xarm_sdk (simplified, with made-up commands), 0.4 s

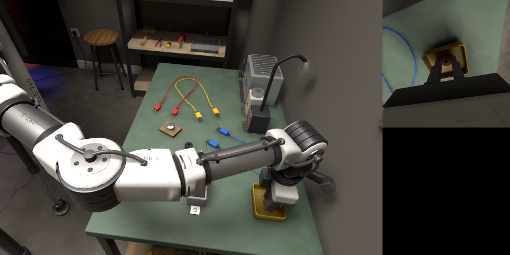R 889 118 879, 0 1 -100, 19 -98 -1, 24. Base. Camera 782 -235 1408, -22 69 -69, 94 35 4
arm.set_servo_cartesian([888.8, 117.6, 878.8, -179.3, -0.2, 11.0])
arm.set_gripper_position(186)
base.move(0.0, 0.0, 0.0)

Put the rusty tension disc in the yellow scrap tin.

arm.set_servo_cartesian([888.8, 117.5, 873.1, -179.3, -0.2, 11.0])
arm.set_gripper_position(115)
base.move(-0.1, 0.0, 0.0)
